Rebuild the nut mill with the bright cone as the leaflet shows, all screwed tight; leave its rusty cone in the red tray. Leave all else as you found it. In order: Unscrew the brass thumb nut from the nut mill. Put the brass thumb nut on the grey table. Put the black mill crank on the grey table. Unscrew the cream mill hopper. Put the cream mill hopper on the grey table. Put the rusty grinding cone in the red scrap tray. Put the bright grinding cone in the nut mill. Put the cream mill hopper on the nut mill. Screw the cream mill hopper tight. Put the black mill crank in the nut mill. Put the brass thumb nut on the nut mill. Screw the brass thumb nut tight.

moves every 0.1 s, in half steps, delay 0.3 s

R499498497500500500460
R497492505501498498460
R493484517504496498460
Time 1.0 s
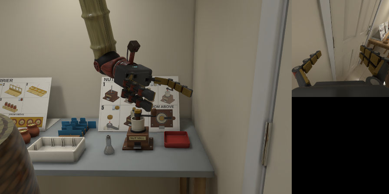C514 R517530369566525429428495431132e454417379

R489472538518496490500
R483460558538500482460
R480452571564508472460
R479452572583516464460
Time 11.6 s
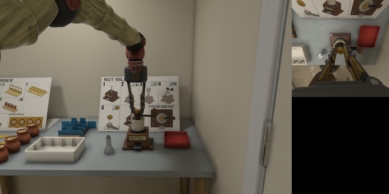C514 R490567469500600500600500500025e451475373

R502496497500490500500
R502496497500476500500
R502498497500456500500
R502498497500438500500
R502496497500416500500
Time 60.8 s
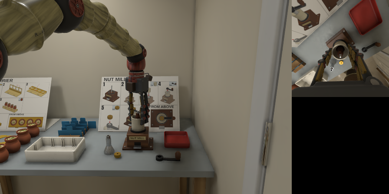C514 R491578469500600499579500439057e452478376

R501466498
R501438498
R501418496
R501406496
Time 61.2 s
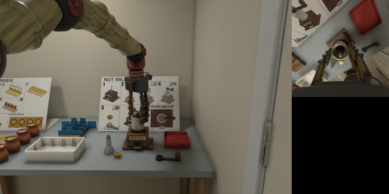C514 R491576469500600500579500439057e452477375

R500412493
R499430483499508502500
R499456466499520502500
R498490444500548500500
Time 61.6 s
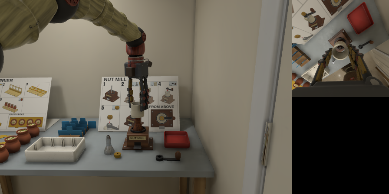C514 R491561469500600501579500439057e451473372

R498518427500574500500
R497544417500592500500
R499558421499598502500
R499572428499602502500
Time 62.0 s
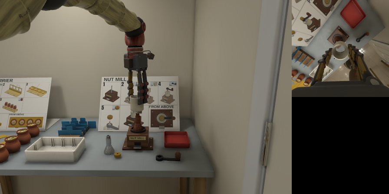C514 R490555461500600500563500422057e449467366

R498578437499602502500
R498584444498604499500
R499586451498600499500
R497584465500586500500
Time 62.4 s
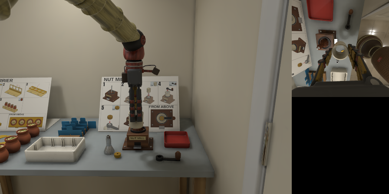C514 R490571444500600500488500401057e448461356

R498578477500566500500
R500558488500540500500
R499538494500516500500
R499514497
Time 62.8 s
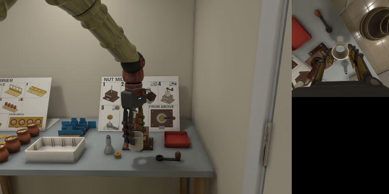C514 R489589437500600500433500426057e449464356

hold
hold
hold
R500502500
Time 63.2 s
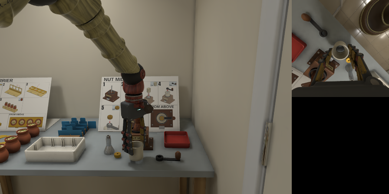C514 R489595436500600500427500431057e450466358

R500508500
R499512497
R499508497
R499504497
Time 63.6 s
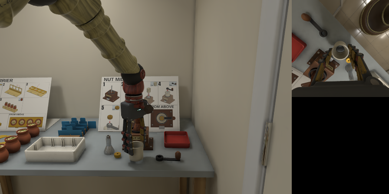C514 R489595436500600500428500431057e450466358

hold
hold
R499500497502502501515
Re502516504
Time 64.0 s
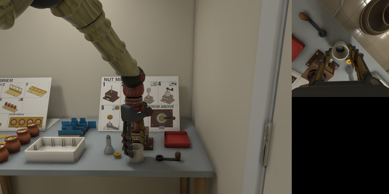C514 R489597436500600500428500431057e450467359

R499498497500500500500
hold
hold
hold
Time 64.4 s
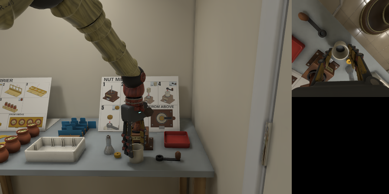C514 R489597436500600500427500432057e451468359

hold
hold
R501498498
hold
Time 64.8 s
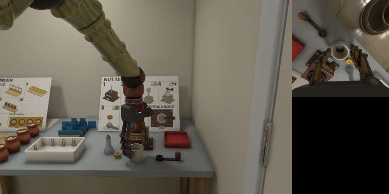C514 R489597436500600500427500431072e450468359

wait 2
R499482497
R498466499501502498468
R499440504506510499500
R497422512509524497500
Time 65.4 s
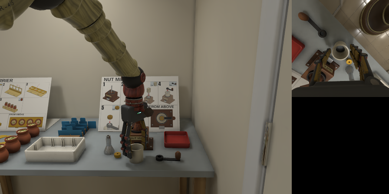C514 R489598436500600500427500431072e451468359

R497410529520554494500
R494412546532580495500
R492420559540592500500
R494428568543592507500
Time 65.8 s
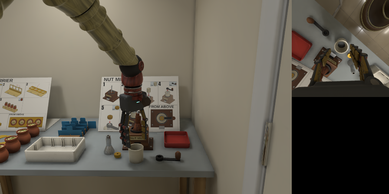C514 R489585438502600505419505441072e448463354

R495440573544586512500
R497456577543578514500
R502490566533554512500
R507524552519528508500
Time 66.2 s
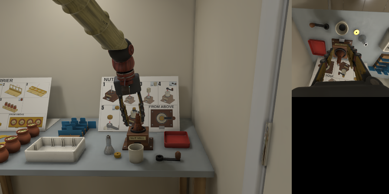C514 R488570451512595528401512504044e442457346

R511552538509510504500
R512560532
R511548519
R506528509500500500472
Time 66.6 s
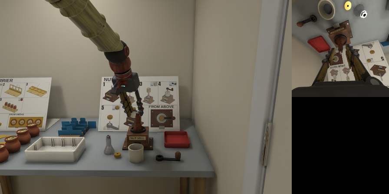C514 R488570464518590540408501538040e441458349

R503508502
R501500498
hold
hold
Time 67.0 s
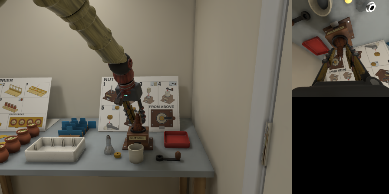C514 R490579469517590541408500539040e443464355

hold
hold
hold
hold
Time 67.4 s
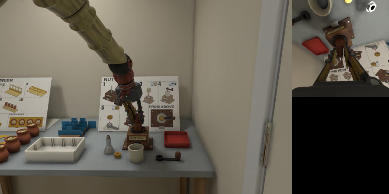C514 R490579469518589541408500539020e444464356

hold
hold
R501498498500500500490
hold
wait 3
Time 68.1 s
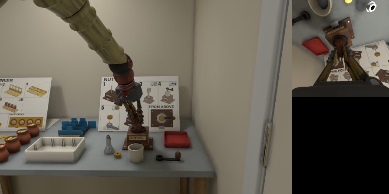C514 R490579469517590541408500539019e444464356

hold
R499482497
R499464497
R501432498
R499410497
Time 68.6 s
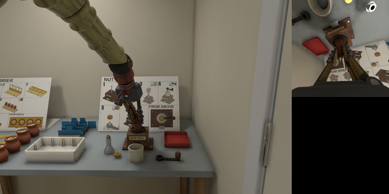C514 R490579468517590541408500539019e444464356

R501400498
R503404499
R516428501500502500500
R537456502500504500500
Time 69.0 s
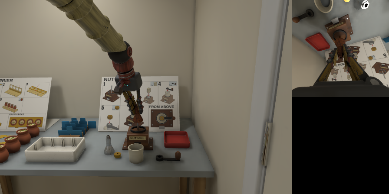C514 R490566468517590541408500539019e442460352

R568500506500508500500
R593530511503512499500
R609558509501514498500
R612570509501514498500
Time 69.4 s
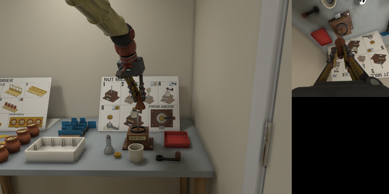C514 R495554469518590540409500541019e442457349

R606578510501514498500
R600582508501512498500
R584584507501510498500
R566580505503508499500
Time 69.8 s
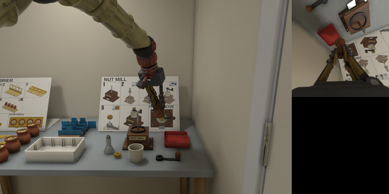C514 R520569472522590538413500550019e455468360

R538562501
R516540498
R499514497
hold
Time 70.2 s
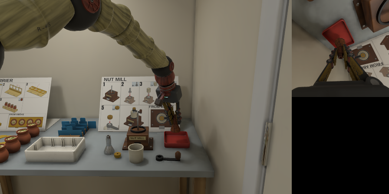C514 R533585474524590537416500555019e463478366

hold
R498496499
hold
hold
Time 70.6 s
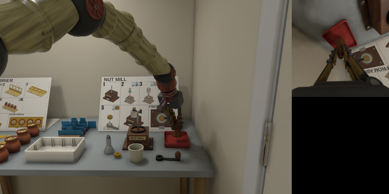C514 R534589473524589537416500555019e465481368

hold
R497494498
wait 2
R498494499
hold
R498498499
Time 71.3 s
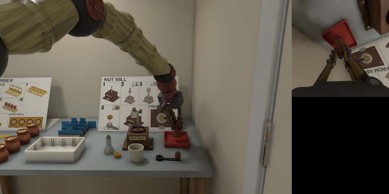C514 R534589473524590537416500555019e465481368

R498506499
R498516499
R498524499
R498522496
R498516496
R498504496
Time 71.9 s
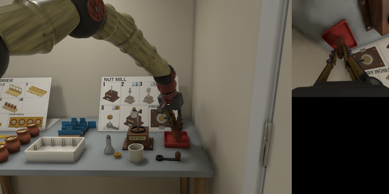C514 R534591474524590537416500555019e466482368

hold
R498496499
R498496499
hold
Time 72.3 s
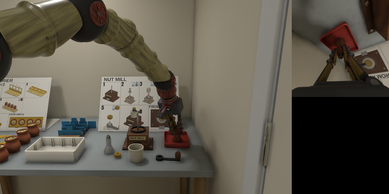C514 R534595474524590537416500555019e466484369

hold
R498496499501500498515
hold
hold
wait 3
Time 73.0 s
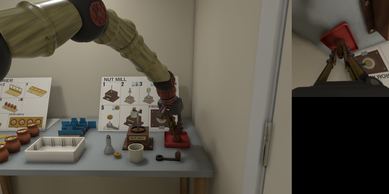C514 R534595474525589538416500555019e466484369

hold
hold
R496484492
R491468485500500500506
R485444476
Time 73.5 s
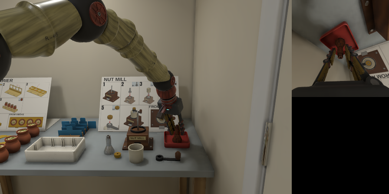C514 R534595474525589538416500555034e466484369

R475432469
R456434464499498502500
R431446459497496501500
R405460455497492501500
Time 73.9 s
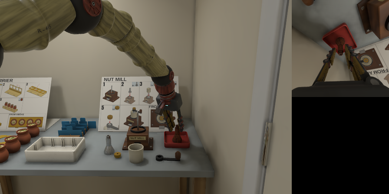C514 R532588470525589538416500555034e464479366

R384466450497488501500
R374476448496486502500
R371480449496486502500
R371488452496484502500
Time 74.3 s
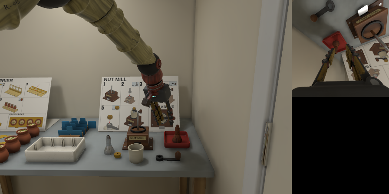C514 R517578462523589538414500551040e455468357

R370492453496482502500
R369498452495482504500
R371502456495482504500
R381512463496480502500
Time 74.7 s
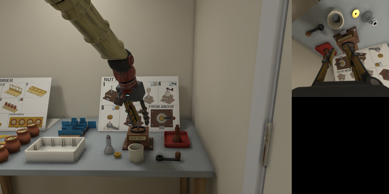C514 R487575451519590539409501541040e439456342

R396520473498482503500
R429524484498486503500
R463524495
R487516501
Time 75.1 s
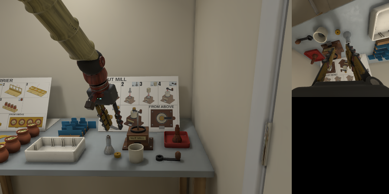C514 R463577444513591540404501529040e431453335

hold
hold
hold
hold
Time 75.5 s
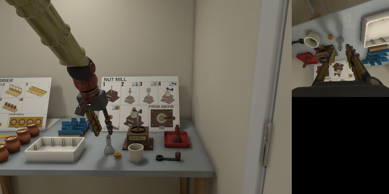C514 R458581444511591539403500526040e430453336

hold
hold
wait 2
R502496497
hold
